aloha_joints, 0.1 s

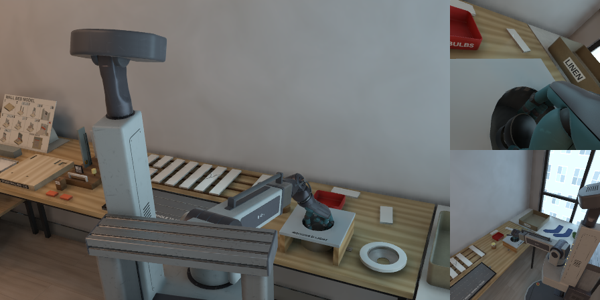R joints 17 78 64 -31 -61 65, 599 -245 69, -4 6 -100, 32 -94 -7, 42, tips 15 18 122, 25 74 123, 5 76 123, -8 28 65, -17 31 57. Torso joints 692. Base. Camera -1056 -376 1196, 87 25 -43, 25 -97 -6
[0.302, 1.357, 0.064, -0.535, -1.071, 1.129, 0.45, 0.015, 0.018, 0.122, 0.025, 0.074, 0.123, 0.005, 0.076, 0.123, -0.008, 0.028, 0.065, -0.017, 0.031, 0.057, 0.692, 0.000, 0.000, 0.000]

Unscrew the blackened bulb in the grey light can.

[0.382, 1.345, 0.038, -0.283, -0.825, 0.518, 0.29, 0.014, 0.046, 0.113, 0.023, 0.058, 0.120, 0.006, 0.059, 0.118, -0.008, 0.029, 0.064, -0.017, 0.031, 0.057, 0.691, 0.000, 0.000, 0.000]
